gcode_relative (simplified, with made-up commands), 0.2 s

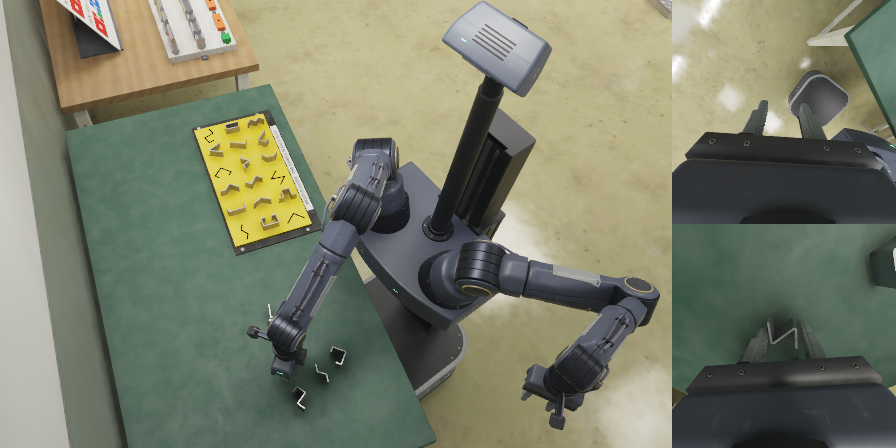R 525 65 27, 0 0 -100, -80 -60 0, 47. L 152 501 197, 0 0 -100, 48 -88 0, 45. Base. Camera 789 483 1457, -36 -41 -84, -80 60 6

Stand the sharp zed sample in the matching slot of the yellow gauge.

T1 G91 G1 X0.1 Y0.0 Z-0.3 A0.0 B0.0 C0.0 S7.1
